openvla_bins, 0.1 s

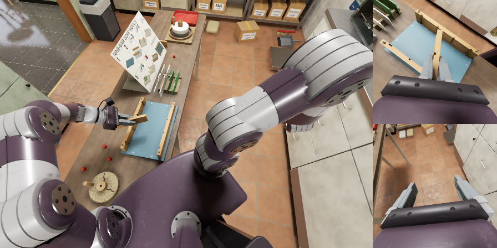R 398 -95 657, 26 -39 88, 96 22 -18, 94. L -261 -14 721, 68 13 72, 29 85 -43, 16. Base. Camera 769, 0 -47 -88

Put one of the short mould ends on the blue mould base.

128 128 128 128 128 128 255 138 142 121 128 138 146 0 128 128 128
